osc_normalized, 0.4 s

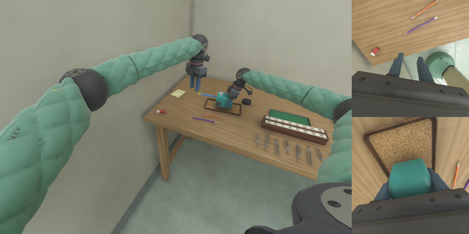R 783 -729 44, 17 17 -97, -71 70 0, 74. L 762 -442 232, 0 0 -100, -99 -12 0, 33. Camera 142 -48 609, 71 -33 -62, -42 -91 0

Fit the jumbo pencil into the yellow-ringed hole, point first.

[-0.003, 0.002, -0.116, -0.015, 0.020, -0.004, -0.15, -0.001, 0.001, 0.002, 0.000, 0.000, 0.000, 0.39]
